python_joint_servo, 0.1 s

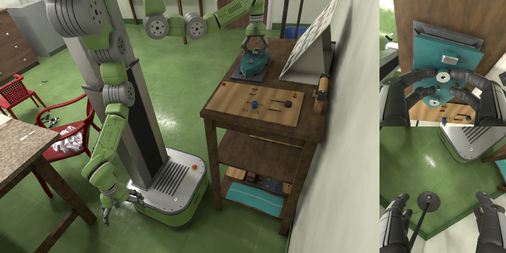R joints 68 -35 39 79 149 99 29, 176 -428 690, 0 0 -100, 60 80 0, 126, tips 18 -74 147, 18 74 147, -18 74 147, -18 -74 147. L joints 42 -12 76 44 133 147 -84, 420 434 923, 6 -22 -97, 97 22 1, 25, tips 19 20 131, 18 -20 131, -18 -20 130, -18 20 130. Torso joints 733. Base. Camera 692 -651 1483, -42 61 -67, 88 45 -14
right.servo_j([1.183, -0.606, 0.677, 1.371, 2.609, 1.736, 0.503])
right.gripper.move(0.126)
right.move_thumb(0.018, -0.074, 0.147)
right.move_index(0.018, 0.074, 0.147)
right.move_middle(-0.018, 0.074, 0.147)
right.move_ring(-0.018, -0.074, 0.147)
left.servo_j([0.730, -0.214, 1.324, 0.766, 2.320, 2.574, -1.472])
left.gripper.move(0.025)
left.move_thumb(0.019, 0.020, 0.131)
left.move_index(0.018, -0.020, 0.131)
left.move_middle(-0.018, -0.020, 0.130)
left.move_ring(-0.018, 0.020, 0.130)
torso.move(0.733)
base.move(0.000, 0.000, 0.000)

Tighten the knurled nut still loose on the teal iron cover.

right.servo_j([1.182, -0.606, 0.677, 1.372, 2.608, 1.736, 0.503])
left.servo_j([0.727, -0.252, 1.272, 0.897, 2.367, 2.546, -1.289])
left.move_thumb(0.018, 0.020, 0.130)
left.move_index(0.018, -0.020, 0.130)
left.move_middle(-0.018, -0.020, 0.131)
left.move_ring(-0.018, 0.020, 0.131)
